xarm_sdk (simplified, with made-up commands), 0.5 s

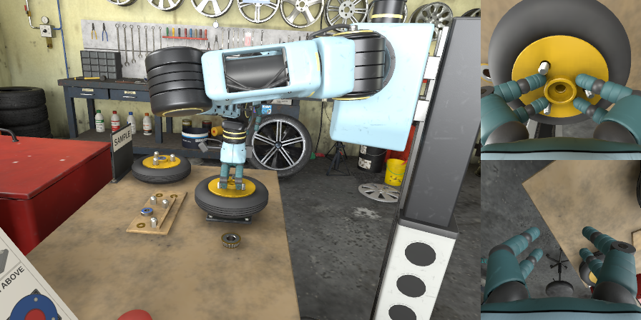R 445 -166 171, 0 0 -100, 3 100 0, 58, tips 18 -37 131, 19 37 131, -19 37 131, -19 -37 131. L 350 105 73, 1 -1 -100, 42 -91 1, 33, tips 19 25 109, 19 -25 109, -19 -25 109, -19 25 109. Base. Camera -8 779 426, 42 -84 -34, -89 -46 5
right.set_servo_cartesian([444.9, -166.5, 170.6, 179.7, 0.1, 178.2])
right.set_gripper_position(442)
right.move_thumb(18.2, -36.9, 131.0)
right.move_index(18.6, 37.4, 131.0)
right.move_middle(-18.6, 37.2, 131.0)
right.move_ring(-18.6, -36.9, 130.8)
left.set_servo_cartesian([350.0, 104.8, 73.2, 179.5, -0.2, 25.1])
left.set_gripper_position(252)
left.move_thumb(18.7, 24.7, 109.2)
left.move_index(18.6, -24.6, 109.2)
left.move_middle(-18.6, -24.6, 109.0)
left.move_ring(-18.6, 25.0, 109.3)
base.move(0.0, 0.0, 0.0)

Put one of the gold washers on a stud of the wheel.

right.set_servo_cartesian([444.9, -166.2, 170.7, 179.8, 0.1, 178.2])
right.set_gripper_position(444)
right.move_thumb(18.6, -37.7, 130.5)
right.move_index(18.6, 37.8, 130.9)
right.move_middle(-18.6, 37.7, 131.0)
right.move_ring(-18.6, -37.6, 130.8)
left.set_servo_cartesian([366.5, 106.1, 97.4, 179.5, -0.2, 30.1])
left.set_gripper_position(255)
left.move_thumb(18.8, 24.6, 109.3)
left.move_index(18.6, -24.7, 109.6)
left.move_middle(-18.6, -24.9, 109.4)
left.move_ring(-18.6, 25.1, 109.7)
base.move(0.1, 0.0, 0.0)
